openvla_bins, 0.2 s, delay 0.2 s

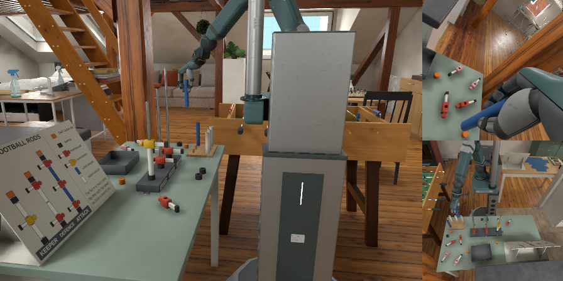R -114 -237 1446, 0 96 29, -83 -16 53, 11, tips 15 33 124, 21 60 125, 4 58 125. Base. Camera 504, 0 -96 -28

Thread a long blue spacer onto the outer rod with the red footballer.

120 100 105 128 120 126 0 128 128 128 128 128 128 128 128 128 128 128 128
